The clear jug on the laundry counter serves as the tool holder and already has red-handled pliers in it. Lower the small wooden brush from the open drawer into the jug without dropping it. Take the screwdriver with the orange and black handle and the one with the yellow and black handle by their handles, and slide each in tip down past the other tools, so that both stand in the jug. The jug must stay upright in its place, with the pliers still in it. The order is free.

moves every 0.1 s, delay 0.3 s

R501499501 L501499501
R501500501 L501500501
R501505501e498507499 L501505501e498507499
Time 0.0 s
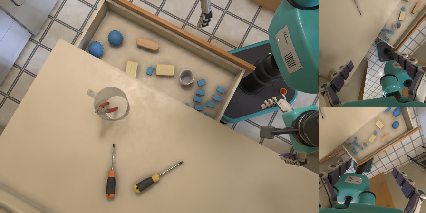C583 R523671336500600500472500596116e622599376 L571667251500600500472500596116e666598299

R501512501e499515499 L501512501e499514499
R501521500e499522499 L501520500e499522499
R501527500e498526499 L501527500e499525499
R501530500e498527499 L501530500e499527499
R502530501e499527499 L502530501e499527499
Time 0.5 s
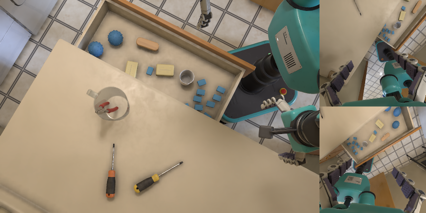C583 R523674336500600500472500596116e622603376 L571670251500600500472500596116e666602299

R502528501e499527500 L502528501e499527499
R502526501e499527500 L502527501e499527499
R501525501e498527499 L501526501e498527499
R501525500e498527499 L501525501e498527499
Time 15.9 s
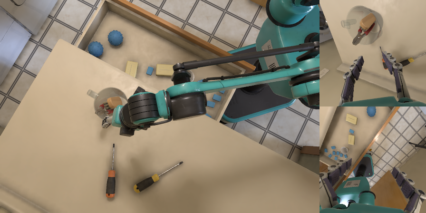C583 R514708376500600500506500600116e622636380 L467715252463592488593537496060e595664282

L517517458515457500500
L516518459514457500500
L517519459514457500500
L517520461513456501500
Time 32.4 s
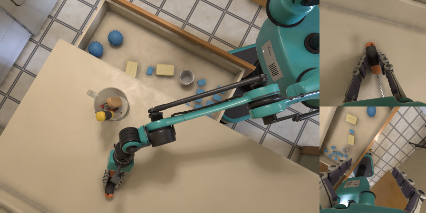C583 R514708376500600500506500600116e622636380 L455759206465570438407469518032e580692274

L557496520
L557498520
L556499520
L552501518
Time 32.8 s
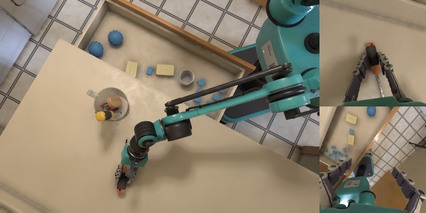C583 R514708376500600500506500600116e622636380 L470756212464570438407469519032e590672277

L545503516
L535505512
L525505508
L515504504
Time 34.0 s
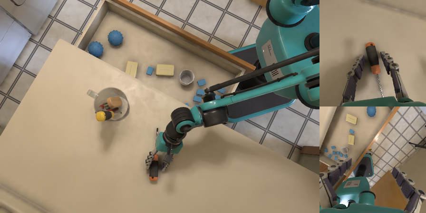C583 R514708376500600500506500600116e622636380 L496759221466571438406470518050e602658281

L502495500508500496500
L501493498513501493500
L500492496517501491500
L499492494519501490500
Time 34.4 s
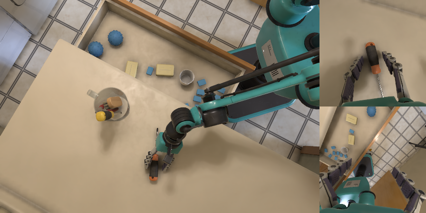C583 R514708376500600500506500600116e622636380 L496759221467572440406471517060e602658281

L498493492520500489500
L498493492520500489500
L498494491520500489500
L498495492520501489500
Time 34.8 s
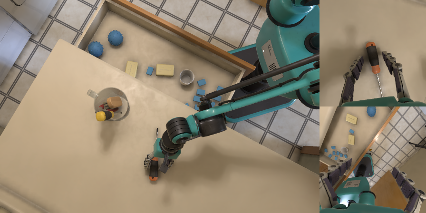C583 R514708376500600500506500600116e622636380 L496757220475585455403478512060e602659277

L498496491520501489500
L498496492519501490500
L499497492518500491500
L500498493515500492500
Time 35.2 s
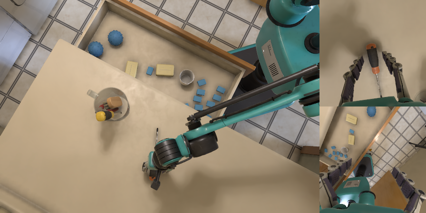C583 R514708376500600500506500600116e622636380 L495755217487596476401489509060e597667269

L500499495512500494500
hold
hold
hold
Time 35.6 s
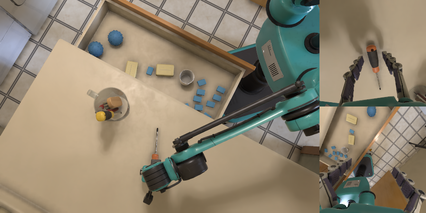C583 R514708376500600500506500600116e622636380 L494755214498600496400498508060e591679262

hold
hold
hold
L501505501500501500500
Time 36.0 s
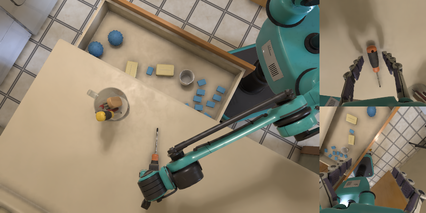C583 R514708376500600500506500600116e622636380 L494755214500600500400500508060e590681261

L500511501
L500514501
L500512500
L501507500
hold
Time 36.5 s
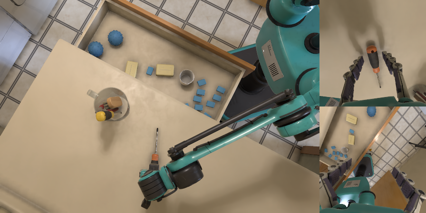C583 R514708376500600500506500600116e622636380 L494758214500600500400500508060e590682261

hold
hold
L501499501500500500460
L501499501500500500460
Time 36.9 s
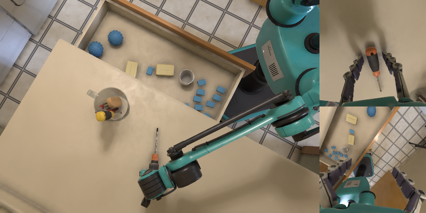C583 R514708376500600500506500600116e622636380 L494760214500600500400500509060e589683261

L501498501500500500460
L501498500500500500460
L501498500500500500490
L501498500500500500490
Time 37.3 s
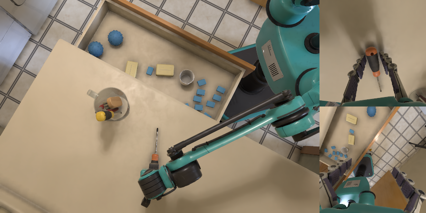C583 R514708376500600500506500600116e622636380 L494761214500600500400500509032e589683261

L501498500500500500490
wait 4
L501484501496501502500
L501469501490502504500
L502452502484504507500
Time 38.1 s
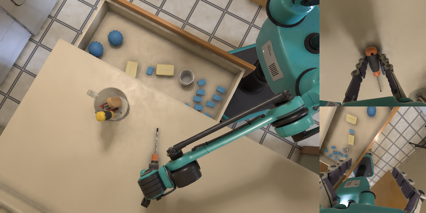C583 R514708376500600500506500600116e622636380 L494761214500600500400500509032e589683261

L502441504481505508500
L503435507479506509500
L502433509478506510500
L501433514477506510500
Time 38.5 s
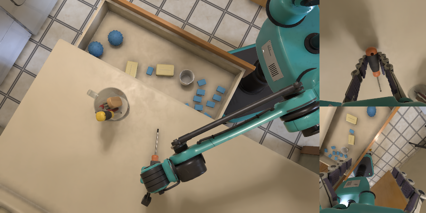C583 R514708376500600500506500600116e622636380 L494748214494599485401496512032e595671267

L500434518477506510500
L499436524477506510500
L496438528477506510500
L493441533477506510500
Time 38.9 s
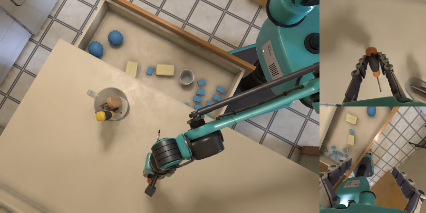C583 R514708376500600500506500600116e622636380 L494727218481591462403489521032e607656277

L489445537477505510500
L485449541477505510500
L482452544477506510500
L478456546477506510500
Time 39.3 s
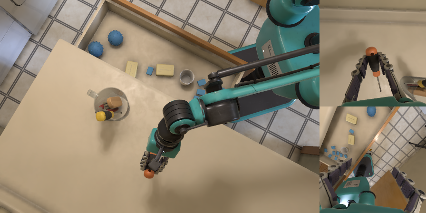C583 R514708376500600500506500600116e622636380 L492707228469575442406485531032e616647287

L475459547477506510500
L472463548477506510500
L470466549477506510500
L468471550477505509500
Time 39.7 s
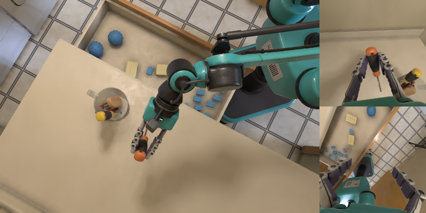C583 R514708376500600500506500600116e622636380 L485692243457553427410484541032e618646294

L468477548479505509500
L473488540482504508500
L480497529486504506500
L489502516491503504500
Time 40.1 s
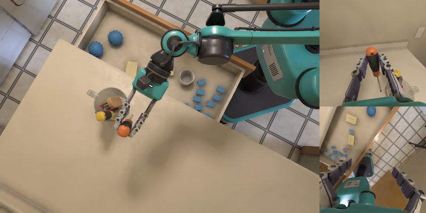C583 R514708376500600500506500600116e622636380 L474682259448528419415487551032e613649300

L496501507
hold
hold
hold
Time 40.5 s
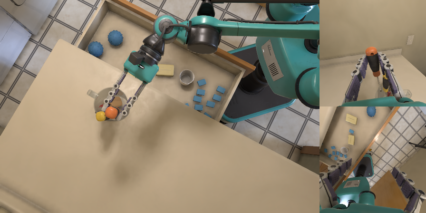C583 R514708376500600500506500600116e622636380 L468682267444515418417489555032e608652303

hold
hold
hold
L502498498
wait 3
L501510500
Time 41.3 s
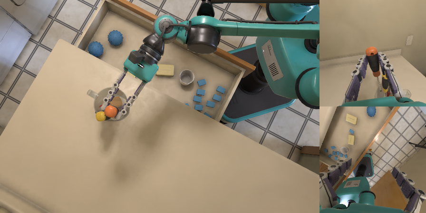C583 R514708377500600500506500600116e622636380 L468682267444515419417490555032e608652303

L501522502
L500534504
L500540505
L500543505
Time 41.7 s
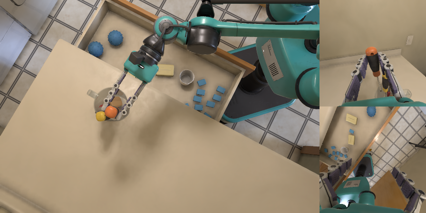C583 R514708376500600500506500600116e622636380 L468685267444514419417489555032e607653303

L500544505
L500545505
L500545505
L500541505
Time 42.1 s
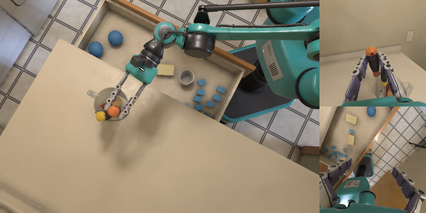C583 R514708376500600500506500600116e622636380 L468700269444514419417489555032e603657305

L500535504
L500527503
L501521503
L501515502
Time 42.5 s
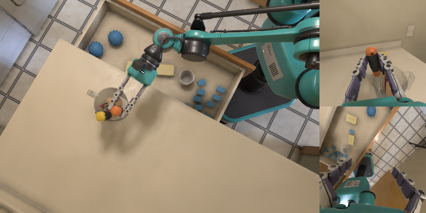C583 R514708376500600500506500600116e622636380 L467714271444514419417490555032e597662306

L501512502
hold
L501503500
hold
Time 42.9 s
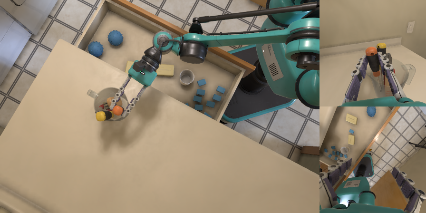C583 R514708376500600500506500600116e622636380 L467721272444514419417490555032e595665307

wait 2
L502497499500500500515
L503496500
L507495507
L513494515500500501540
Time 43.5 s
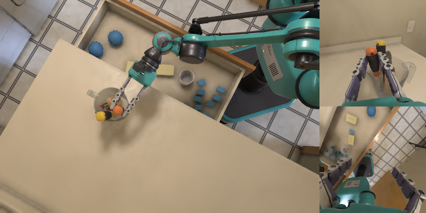C583 R514708376500600500506500600116e622636380 L467722272444515419417490555032e594666307

L524492526500500501540
L535489533500500500540
L546483533500500500531
L555479527
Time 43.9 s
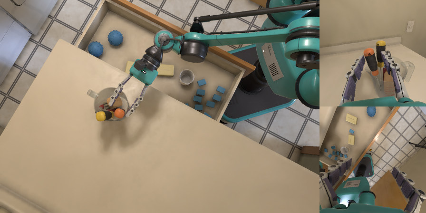C583 R514708376500600500506500600116e622636380 L469721275444514419417489555074e597663309

L560476518
L560476512
L552479506
L540484503
